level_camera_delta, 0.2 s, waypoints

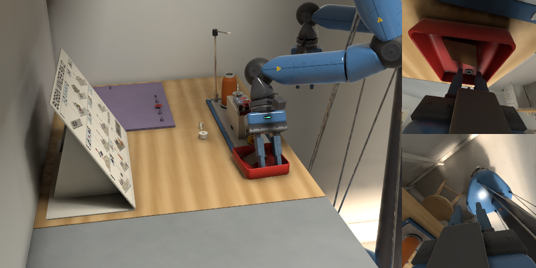R 318 608 1736, 0 100 0, 98 0 -19, 33. L 152 634 1244, 8 87 -49, 99 0 16, 30. Base. Camera 1480, -1 41 91, 100 3 0

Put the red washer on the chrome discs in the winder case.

R500500500 L499494504500500500506 B500500500
